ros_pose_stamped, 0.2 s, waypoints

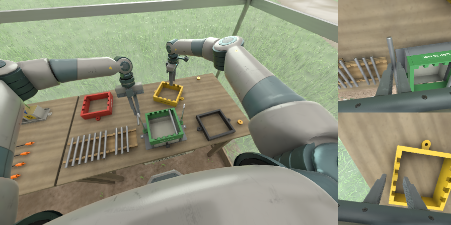R 790 -214 73, 0 0 -100, -83 56 0, 46. L 530 69 122, -35 0 -94, 0 -100 -1, 11. Base. Camera 128 -18 657, 55 -14 -82, -25 -97 0
right_pose: {position: {x: 0.7905, y: -0.2140, z: 0.0728}, orientation: {x: -0.471, y: 0.882, z: 0.000, w: 0.001}}
right_gripper: {position: 0.0461}
left_pose: {position: {x: 0.5302, y: 0.0689, z: 0.1223}, orientation: {x: -0.984, y: -0.003, z: 0.178, w: 0.002}}
left_gripper: {position: 0.0106}
base: {forward: 0.0000, left: 0.0000, turn_left: 0.000}

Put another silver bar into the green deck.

right_pose: {position: {x: 0.7903, y: -0.2142, z: 0.0729}, orientation: {x: -0.473, y: 0.881, z: -0.002, w: 0.002}}
left_pose: {position: {x: 0.5368, y: 0.0142, z: 0.1446}, orientation: {x: -0.985, y: -0.002, z: 0.175, w: -0.004}}
left_gripper: {position: 0.0000}
base: {forward: 0.0004, left: 0.0009, turn_left: 0.000}
